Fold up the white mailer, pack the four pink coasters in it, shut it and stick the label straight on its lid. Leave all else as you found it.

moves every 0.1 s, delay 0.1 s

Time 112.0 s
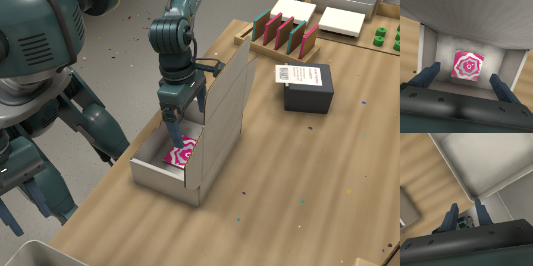C545 R432632330522595479430500429036e348596323 L492640397516598492457500410109e499577474

L519481554499502497500
L521485558499502497500e502497565
L522487560498503497500e497501569
L523488560498503497500e492508568
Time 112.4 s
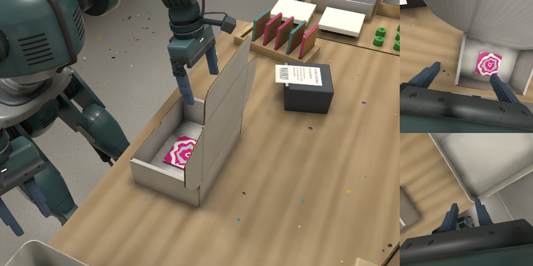C545 R432632330522595479430501429036e348596323 L499631419520597488454499411109e501574500

L524489559499502497500e487512566
L527491559499502496500
L530493557499503496500
L533495555498503497500
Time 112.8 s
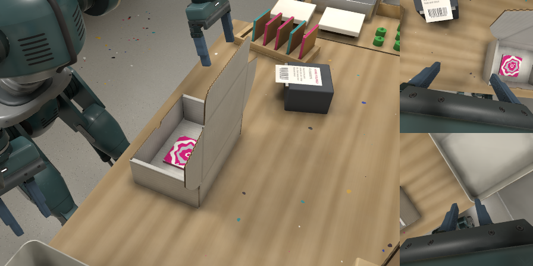C545 R432632330522595479430501429036e348596323 L510625445525595484450499413109e495579529

L536497555498503496500
L538498554498502496500
L538498552498502496500
L538499553499503496500
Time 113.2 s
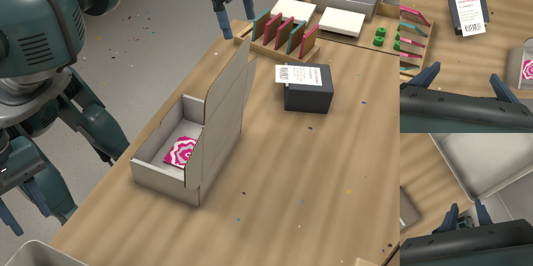C545 R432632330522595479430500429036e348596323 L525624470530593479446498416109e484591550

L538499553499503496500
L538498553498503495500
L537499551498503495500
L534505547498502496500
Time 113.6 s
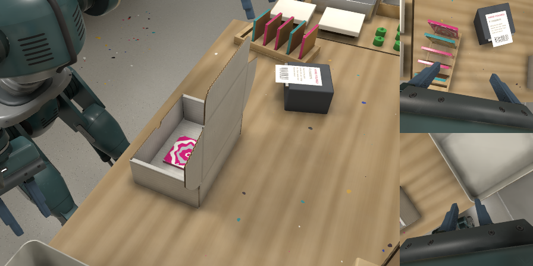C545 R432632330522595479430500429036e348596323 L541623493534591475442499418109e474599559

L527513538499502497500
L516523522
L505529506
L501520500
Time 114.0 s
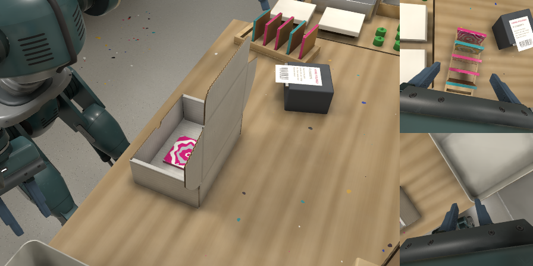C545 R432632330522595479430500429036e348596323 L552628510537588472440499420109e470602562

L500507499
hold
hold
L500513498500499500500
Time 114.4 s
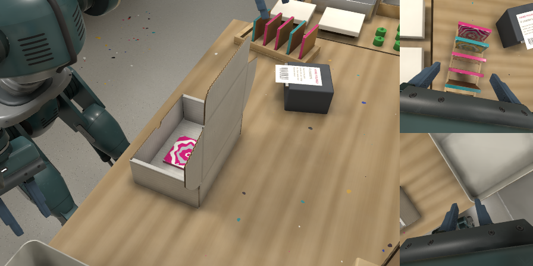C545 R432632330522595479430500429036e348596323 L553634510537588472440500420109e469603562

L500526497500498500500
L500529498
L500525499
L499515500
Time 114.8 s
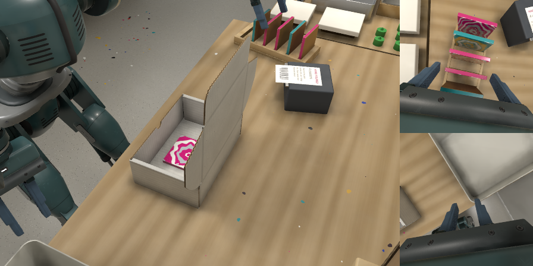C545 R432632330522595479430500429036e348596323 L553642509538588473441500419109e469603563

hold
L500500500
hold
L500500500500500500460
L500500500500500500460
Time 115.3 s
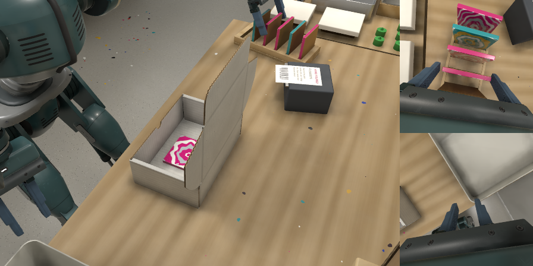C545 R432632330522595479430500429036e348596323 L553646509538588473442500419109e468603563

L500500500500500500460
L500500500500500500460
L500500500500500500490
L500500500500500500490
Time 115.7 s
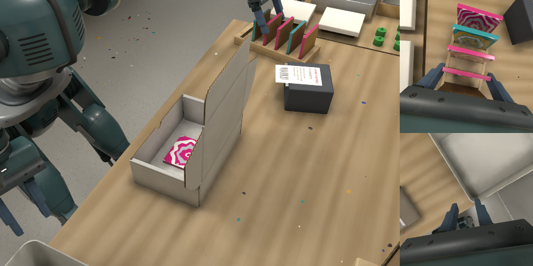C545 R432632330522595479430500429036e348596323 L553646509538588473442500419090e468603563

L500500500500500500490
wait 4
L500488500500500500505
L501474500
L500460499
L499451497
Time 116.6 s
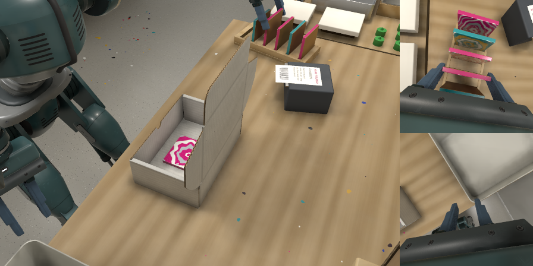C545 R432632330522595479430500429036e348596323 L553641509538588473442500419090e469603563

L493452490500499501500
L486462480501499502500
L477478468502498503500
L470492458503498504500
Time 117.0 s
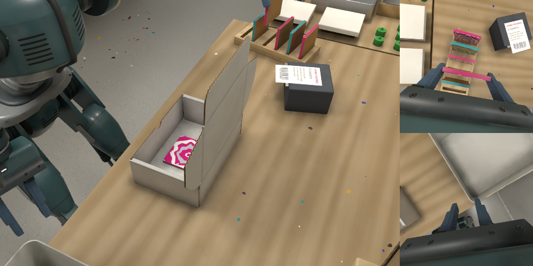C545 R432632330522595479430500429036e348596323 L549622504537589474442499418090e473600560

L465501452503498505500
L462505448503498506500e517486484
L462506448503498506500
L462505448503497506500
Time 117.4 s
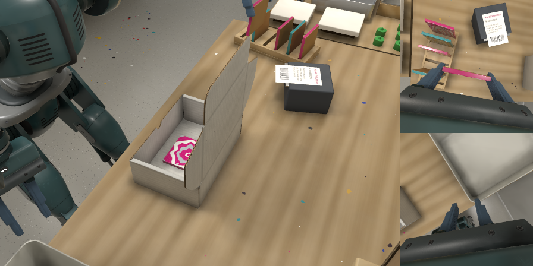C545 R432632330522595479430500429036e348596323 L535621484531593479445500416090e480596554

L462506448503497506500
L462505447502498506500
L464505446502498506500e525480456
L467504445503497505500e524478449
